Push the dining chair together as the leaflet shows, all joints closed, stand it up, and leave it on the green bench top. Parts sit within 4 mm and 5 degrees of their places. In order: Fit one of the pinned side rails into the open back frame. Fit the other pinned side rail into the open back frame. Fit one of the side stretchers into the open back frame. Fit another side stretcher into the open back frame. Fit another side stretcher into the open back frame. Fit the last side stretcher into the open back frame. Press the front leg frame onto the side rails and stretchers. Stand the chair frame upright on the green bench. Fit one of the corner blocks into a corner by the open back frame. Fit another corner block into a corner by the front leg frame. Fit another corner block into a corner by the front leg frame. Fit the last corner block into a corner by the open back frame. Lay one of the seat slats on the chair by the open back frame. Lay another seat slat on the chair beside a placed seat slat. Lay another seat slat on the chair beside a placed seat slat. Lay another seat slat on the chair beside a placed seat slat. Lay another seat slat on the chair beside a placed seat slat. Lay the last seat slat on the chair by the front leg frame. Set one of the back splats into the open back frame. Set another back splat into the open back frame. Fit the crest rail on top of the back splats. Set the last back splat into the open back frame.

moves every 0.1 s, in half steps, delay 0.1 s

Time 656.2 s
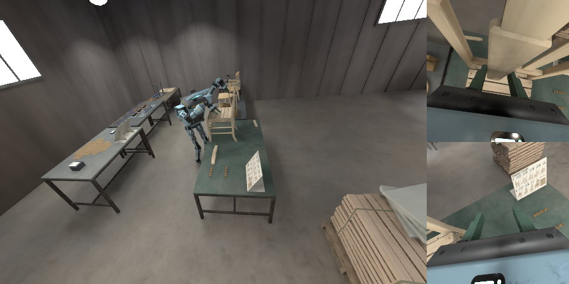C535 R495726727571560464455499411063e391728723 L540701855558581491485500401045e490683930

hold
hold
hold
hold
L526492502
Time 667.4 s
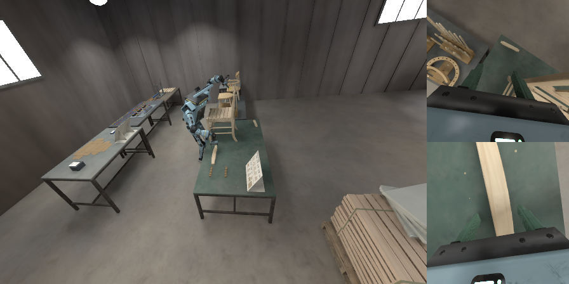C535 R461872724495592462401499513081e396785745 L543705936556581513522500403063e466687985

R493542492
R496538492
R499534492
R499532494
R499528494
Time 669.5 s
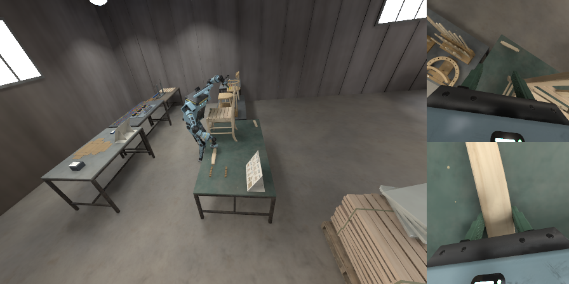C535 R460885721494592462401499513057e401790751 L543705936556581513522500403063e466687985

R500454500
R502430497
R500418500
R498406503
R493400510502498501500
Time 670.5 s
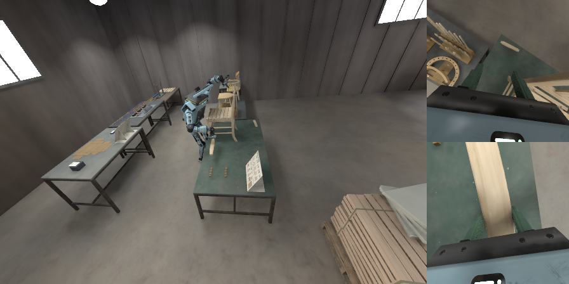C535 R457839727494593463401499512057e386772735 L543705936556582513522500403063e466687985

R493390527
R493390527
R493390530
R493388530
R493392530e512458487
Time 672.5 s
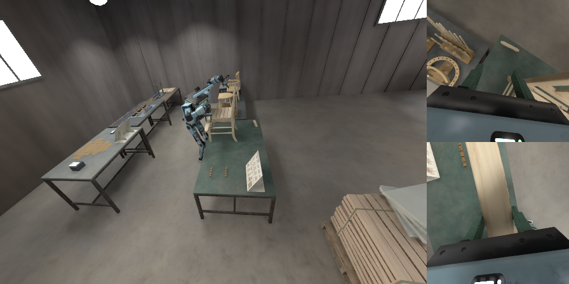C535 R453763747494592462401499513057e392726728 L542704936557581513522500403063e466687985

R499444502e490454510 L492446504500500497500e491454506
R499440502497500498500e492454514 L493442502500500497500e486442502
R500444500e494460515 L496446502e486440499
R500456500e493466517 L502458501e488442496
R503476500500500503500e491470519 L507478498500500503500e493444492
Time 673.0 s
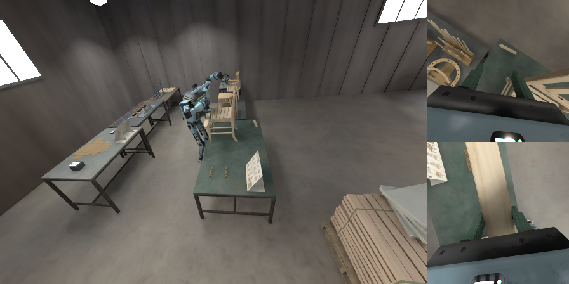C535 R453748747496592461401501513057e390714731 L541689937558580513522499403063e462672985

R503500500502500504500e494484515 L514500495502500504500e501460491
R503510500 L511510495502500504500e508484493
L507512498
hold
hold
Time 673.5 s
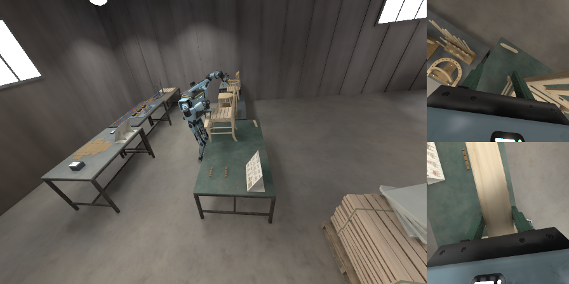C535 R453749747494592462401499513057e389713733 L543690936556582514522501403063e463667984

hold
B499498503
B496495511
L498498499 B493491520
B490486530
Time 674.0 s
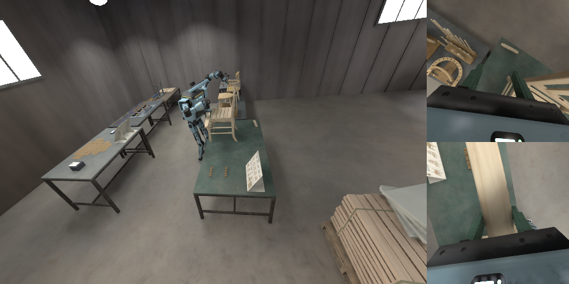C535 R455749748495592462401499510057e391713732 L539690939556582515525501403063e457667985

B487482538
B484478547
B482475554
B480472560
B478469567
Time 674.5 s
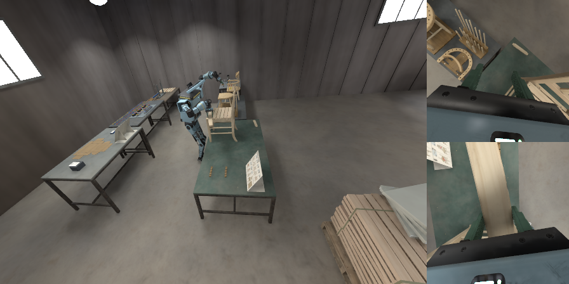C535 R463749753502592462400499492057e403713726 L512690956552582525542500409063e423667986

B477466572
B476464576
B474462579
B474462581
B474461582
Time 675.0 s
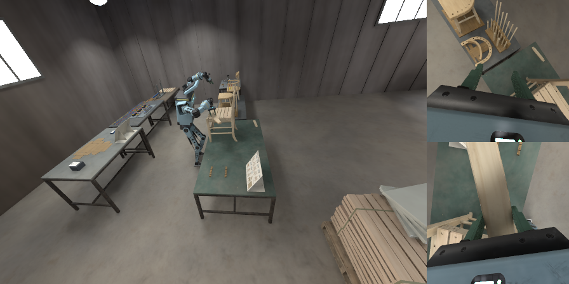C535 R474749764513592464407499464057e424713721 L463689972543581538566500425063e370667976

B474461583
B474461582
B475463579
B475464576
B476466572
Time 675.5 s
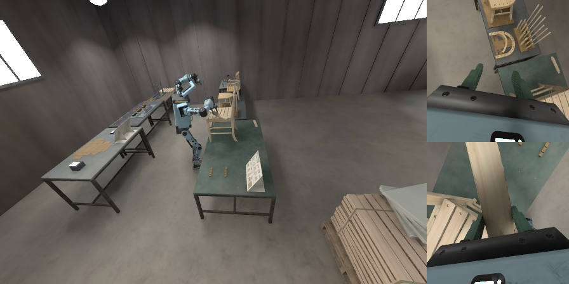C535 R482749778523592469422499438057e448713722 L409689973530581550585500448063e319667950

B478469566
B480472561
B483475554
B485478546
B487482538
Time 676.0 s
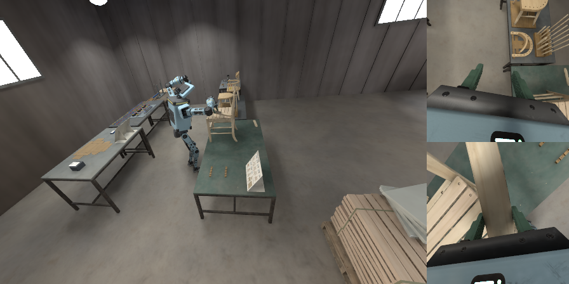C535 R485749789529592475437499422057e464713727 L371689964518581555595500468063e289667921

R500498500498500499500 B490487529
B493491521
B496495512
hold
B497499501
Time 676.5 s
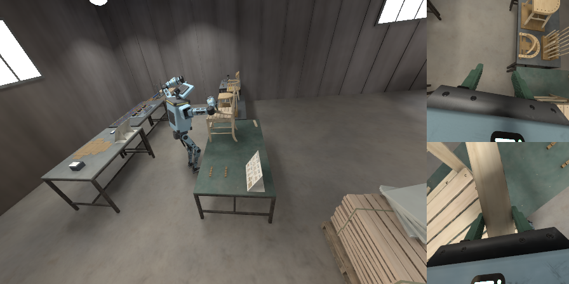C535 R485749793531592477442499418057e468713730 L360689960514581556597500475063e280667911

B492498503
R498496499 B487497506
B483496508
B478495509
B474494511
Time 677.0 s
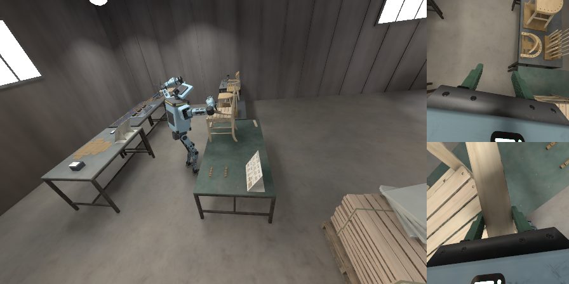C535 R481749790532592478444499417057e465712727 L352689955513581556597500477063e273667904

B470493513
B467491515
B463490517
B459490518
B455489520
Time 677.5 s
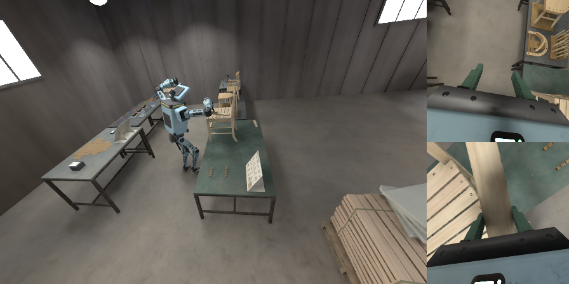C535 R469749783533592479449499414057e456713719 L331689940510582557598501482063e255667885

B452488522
B449487523
B446486524
B443485526
B440484527
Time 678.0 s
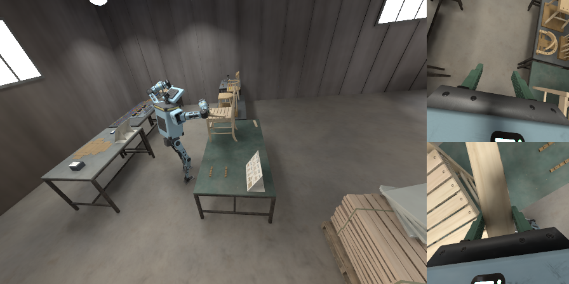C535 R452749771535592482457499410057e445713706 L300689915505582558600500491063e230667854

B437483528
B435483529
B434483530
B432482531
B431482531
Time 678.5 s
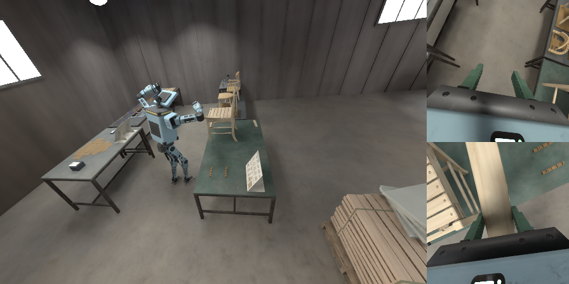C535 R431749754536592486467499406057e432713689 L265689881498581558600500502063e202667812

B429481531
B428481532
B426480533
B426480534
B426481533
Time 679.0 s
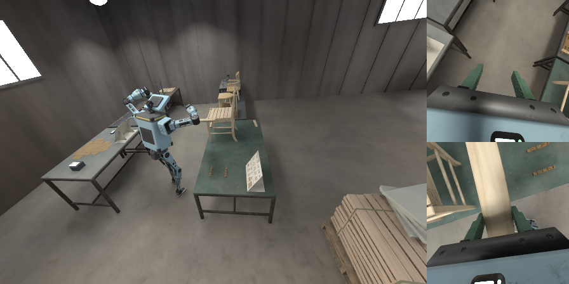C535 R411749733538592491479499402057e420713668 L231689838491581557599500514063e177667762

B427481533
B427480533
B427480533
B427481533
B429481532
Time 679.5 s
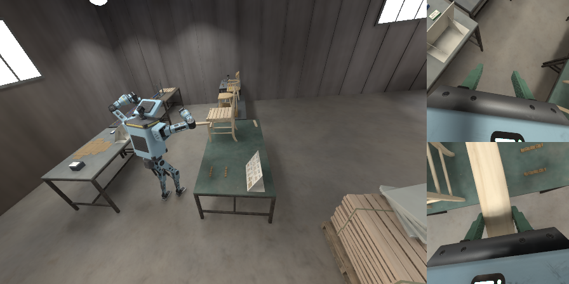C535 R394749709539592495491499400057e411713646 L202689791484581556596500526063e157667709

B430482531
B431482531
B434483530
B435483529
B438484528
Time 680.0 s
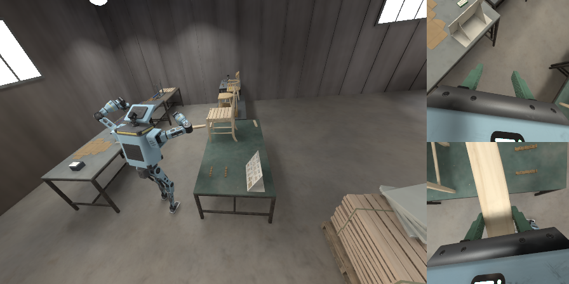C535 R381749685539592500502499400057e405713624 L181689745478581554593500537063e146667658

B441484527
B444485525
B446486524
B449487523
B452488521
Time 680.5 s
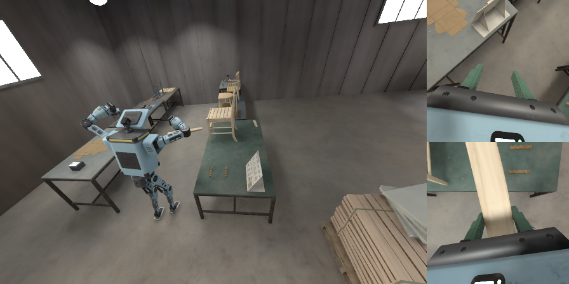C535 R372749664539592504512499401057e402713606 L167689705473581551589500546063e140667616

B455489520
B460490518
B463491517
B467492515
B471493513
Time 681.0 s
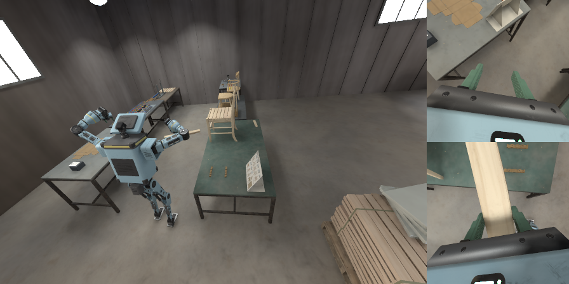C535 R367749649538592506518499402057e400713593 L160689676470581550586500552063e139667585

B475494511
B479495509
B484496507
B488497505
B492498504
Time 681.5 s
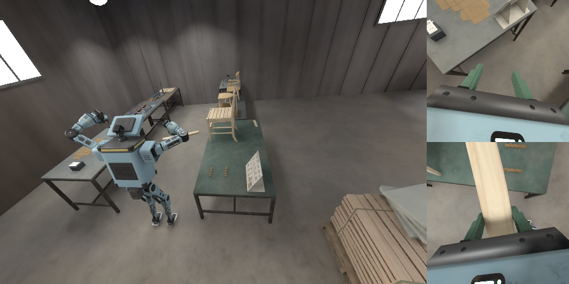C535 R365749642538592508522499402057e400713587 L157689662468581549584500554063e139667570

hold
B498499502
B496499504
B491497508
B486496512
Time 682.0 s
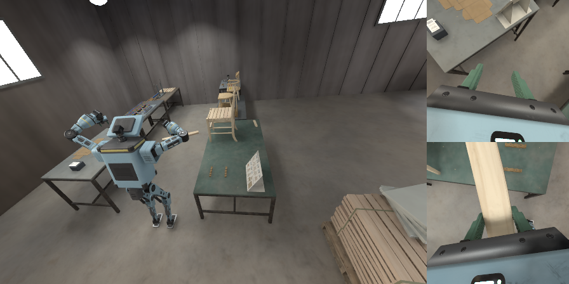C535 R364749641538592508523499403057e400713586 L156690658467582548583501556063e139667566

B482495516
B478494519
B475492522
B471491526
B467490529
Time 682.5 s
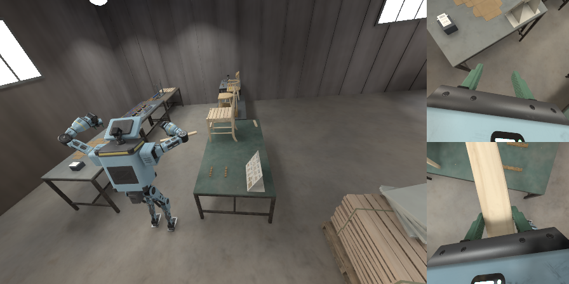C535 R359749636537592511530499405057e399713584 L150690637464582545579501562063e141667543

B464489532
B460487536
B457486539
B455485541
B452484544
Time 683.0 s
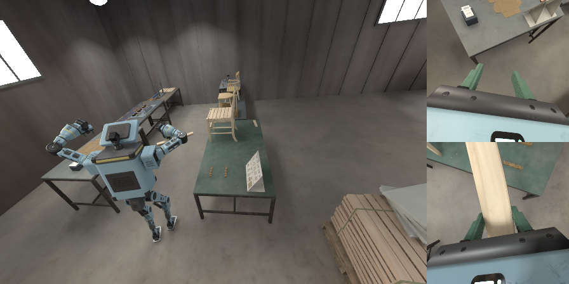C535 R351749625536592516543499410057e398713579 L144689597458581540570500572063e147667504

B448483547
B445482549
B443481552
B441480554
B439479555
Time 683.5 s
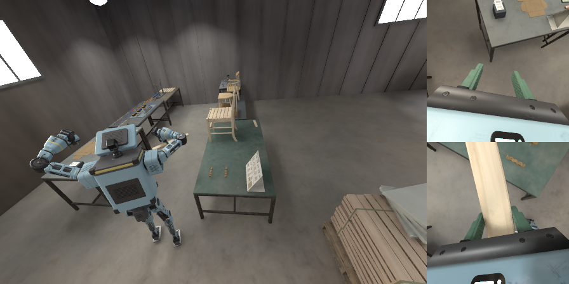C535 R342749608532592522559499419057e397713572 L144689543451581532555500584063e165667452

B436478557
B434478560
B433477561
B431476562
B430476563
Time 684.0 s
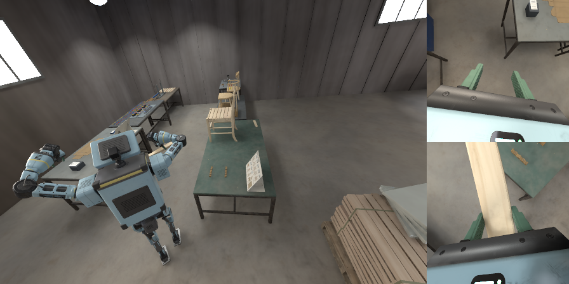C535 R336749587526592529576499435057e398713564 L158690479446582520535500594063e199667395

B430476564
B429475565
B428475565
B427474566
B427474566
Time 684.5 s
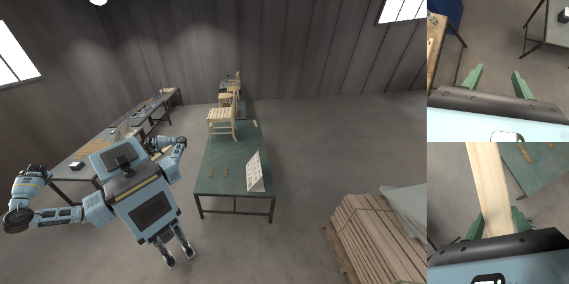C535 R336749564519592534589499455057e401713556 L188690415442582506511500599063e248667344

B428475566
B428475566
B429475565
B429475565
B430476564
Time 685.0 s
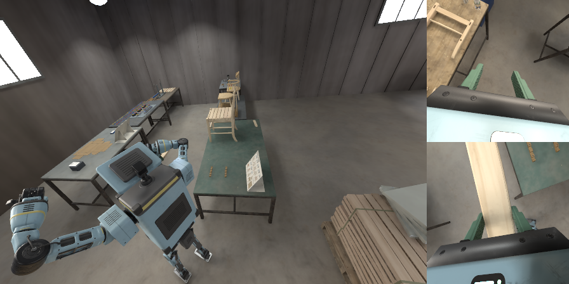C535 R340749540510592538598499478057e405713549 L234690361443582492487500599063e310667306

B432476562
B433477561
B434478560
B435478558
B437478557
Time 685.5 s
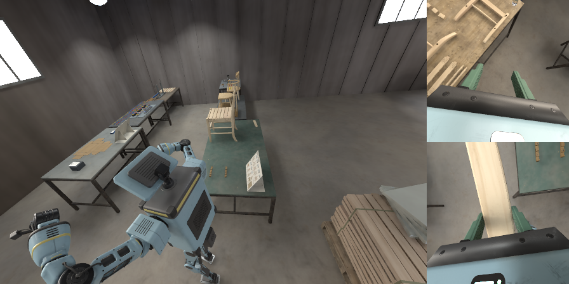C535 R350749520501592539600499501057e411713543 L287690321446582479465500593063e373667285

B440479555
B442481553
B445482549
B447483547
B450484545
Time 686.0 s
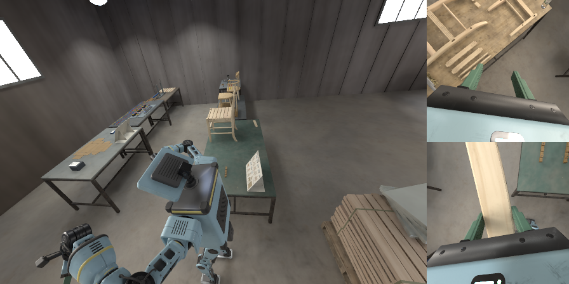C535 R362749506493592538598499520057e417713540 L338690298451581469447500585063e429667279

B453485543
B457486539
B459487537
B463488533
B467489530
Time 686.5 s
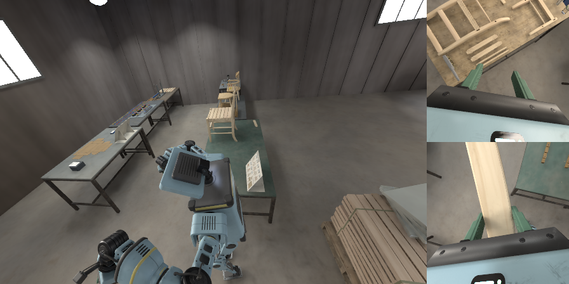C535 R372749496488592537594499534057e422713538 L379689288456581462435500576063e472667281

B470491527
B474492524
B477493520
B481494516
B485496513
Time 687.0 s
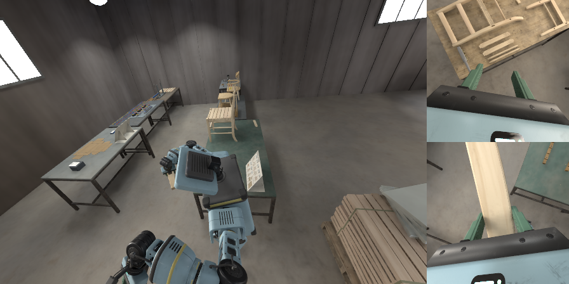C535 R379749492485592536591499542057e425713537 L403689284459581459429500571063e496667286

B490497510
B494498506
hold
hold
hold
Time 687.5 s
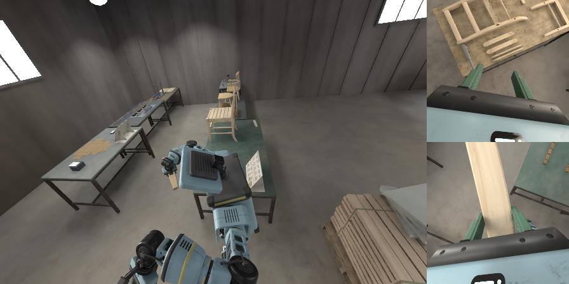C535 R380749491484592535590499543057e426713537 L408689284460581458428500569063e502667287

hold
hold
hold
B497500499
B491500498
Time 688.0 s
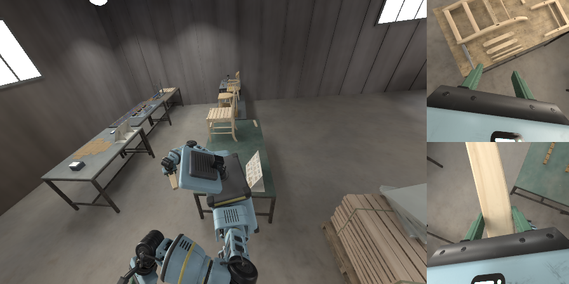C535 R380749491484592535590499543057e426713537 L408689284460581458428500569063e502667287

B483500497
B476500495
B469499493
B463499492
B457500491
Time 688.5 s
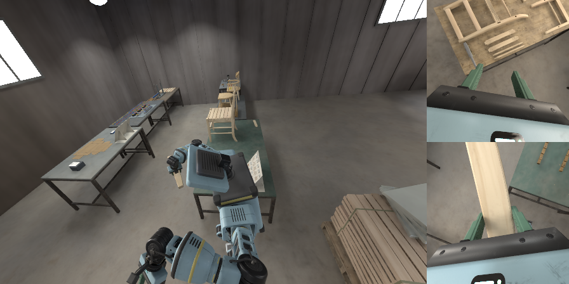C535 R395749495485592536591499541057e442713540 L419689287459582459429501571063e513667289

B452500490
B447500489
B442499488
B438499487
B435500487
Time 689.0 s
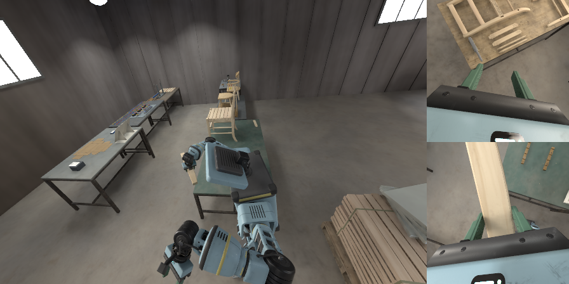C535 R428749502486592536593499538057e477713545 L443689293458581460432501574063e536667291

B432500486
B430500485
B427500485
B427500485
B427500485
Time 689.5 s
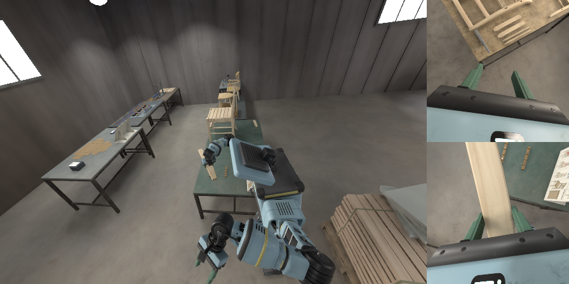C535 R471749509488592537595499532057e521713549 L475689300455581463436500577063e567667292

B427500484
B427500484
B429499485
B432499486
B435500487
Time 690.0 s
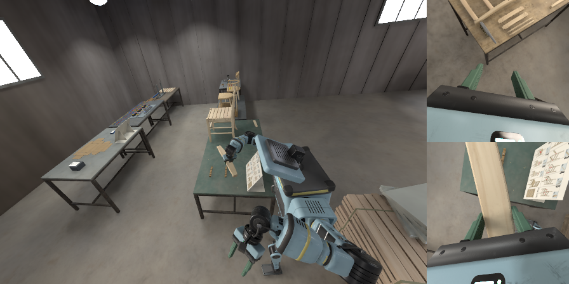C535 R515749513490592538596499527057e567713552 L507689305453581465441500581063e599667292

B439500487
B443500488
B448500489
B452500490
B458499491
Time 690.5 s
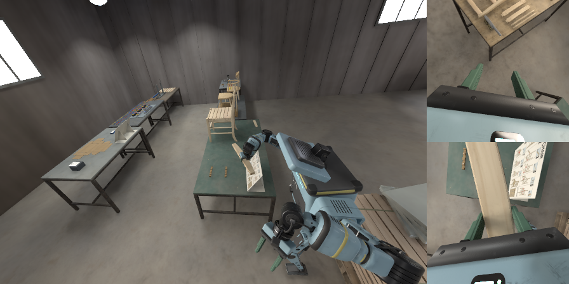C535 R549749515492592538597499523057e603713551 L531689307452581468445500583063e623667290

B464499493
B471500494
B477500495
B484500496
B491500498
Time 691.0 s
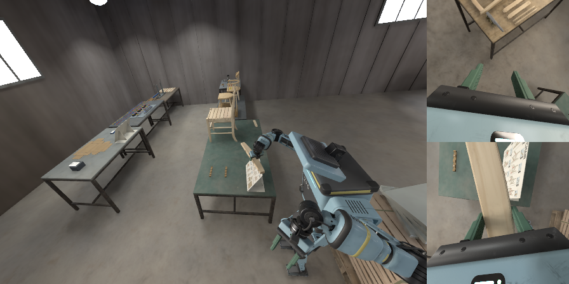C535 R566749516493592538598499521057e621713550 L544689308451581469446500584063e635667289

hold
hold
hold
hold
hold
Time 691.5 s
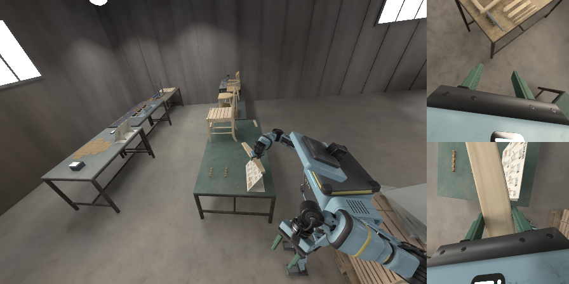C535 R566749516493592538598499520057e621713550 L543690308451582469447501584063e635667289

hold
hold
hold
hold
B498496500
